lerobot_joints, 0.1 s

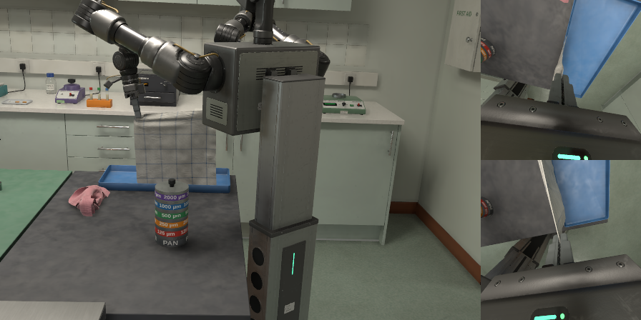R joints 115 0 -94 132 -65 12 169, 309 -2 329, -1 9 -100, 82 -57 -6, 2. L joints 120 33 -126 109 -60 29 -140, 473 240 307, -18 -13 -98, 82 -57 -7, 2. Torso joints 896. Base. Camera -1247 1080 743, 75 -59 -30, -60 -80 5
{"right_j1.pos": 115.1, "right_j2.pos": 0.4, "right_j3.pos": -94.4, "right_j4.pos": 132.3, "right_j5.pos": -65.4, "right_j6.pos": 12.3, "right_j7.pos": 169.5, "right_grip.pos": 2, "left_j1.pos": 119.7, "left_j2.pos": 33.4, "left_j3.pos": -125.7, "left_j4.pos": 109.1, "left_j5.pos": -60.3, "left_j6.pos": 29.4, "left_j7.pos": -140.5, "left_grip.pos": 2, "t1.pos": 895.8, "forward.pos": 0.0, "left.pos": 0.0, "turn_left.pos": 0.0}

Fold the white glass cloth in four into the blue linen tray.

{"right_j1.pos": 115.4, "right_j2.pos": 0.8, "right_j3.pos": -93.8, "right_j4.pos": 132.0, "right_j5.pos": -65.3, "right_j6.pos": 13.4, "right_j7.pos": 169.3, "right_grip.pos": 0, "left_j1.pos": 120.1, "left_j2.pos": 33.2, "left_j3.pos": -125.6, "left_j4.pos": 108.9, "left_j5.pos": -60.9, "left_j6.pos": 30.1, "left_j7.pos": -140.6, "left_grip.pos": 0, "t1.pos": 895.7, "forward.pos": 0.0, "left.pos": 0.0, "turn_left.pos": 0.0}
